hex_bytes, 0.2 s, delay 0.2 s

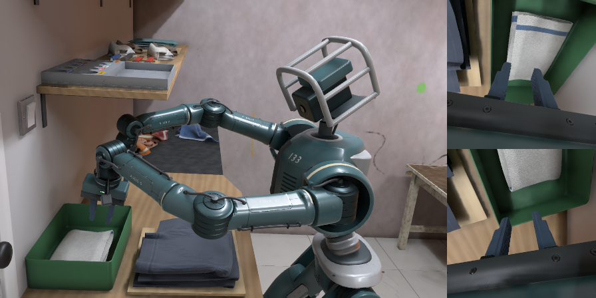R -301 547 1221, -21 98 -1, -98 -21 -5, 33. L -295 547 1028, -21 95 23, -98 -21 -4, 33. Base. Camera 1516, 2 31 95, 100 -6 0

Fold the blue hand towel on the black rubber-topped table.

800800800800800800B25800800800800800800B3D7F373E800
